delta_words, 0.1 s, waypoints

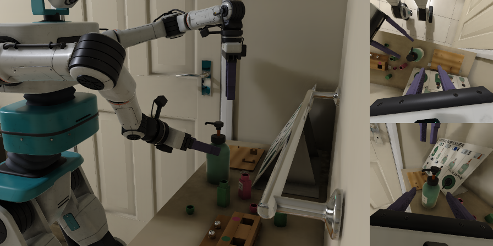R 52 372 1042, 71 42 56, 62 0 -79, 100. L 144 240 1164, 0 100 -1, 2 1 100, 42. Base. Camera 503, 0 28 96, 100 1 0

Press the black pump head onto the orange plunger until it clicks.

R left 16 up 24 near 13 L left 1 down 1 near 1 tipaway 0 B500500500
